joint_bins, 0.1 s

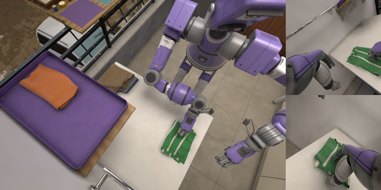R joints 79 3 -90 101 14 -94 89, 420 131 816, 4 1 -100, 100 7 4, 56, tips 15 11 124, 21 82 125, 4 82 125, -12 83 122. L joints 51 88 -33 120 72 -40 18, 474 321 962, 13 -5 -99, -93 34 -14, 53, tips 15 -13 124, 21 -80 125, 4 -81 126, -13 -81 121. Torso joints 426. Base. Camera 705 20 1739, -33 -23 -92, -56 83 -1

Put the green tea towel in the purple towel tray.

128 128 128 127 128 129 128 135 128 132 128 128 124 128 128 124 127 128 124 128 128 128 128 128 128 128 128 140 128 128 128 128 128 128 128 128 128 128 128 128 128 128 128 128
